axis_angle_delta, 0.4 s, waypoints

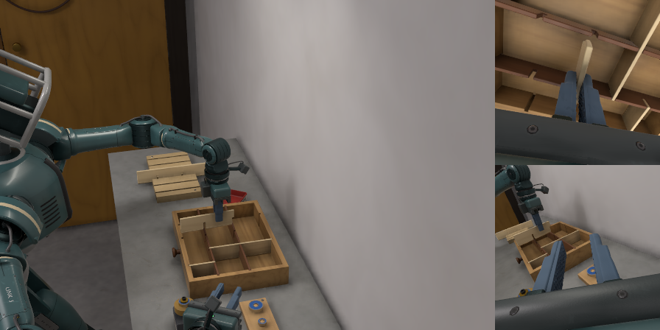R 542 -334 208, 42 91 0, 91 -42 0, 30. L 545 114 112, -1 1 -100, 19 -98 -1, 5. Base. Camera 477 -1400 1096, 9 87 -48, 99 -11 -1

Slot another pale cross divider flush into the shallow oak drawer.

right position: 0.0 0.0 0.0; rotation: -0.36 -0.83 0.42 0.1
left position: 0.3 -0.8 -0.5; rotation: -0.12 -0.04 -0.99 4.0; gripper: 0.0
base: 0.0 0.0 0.0
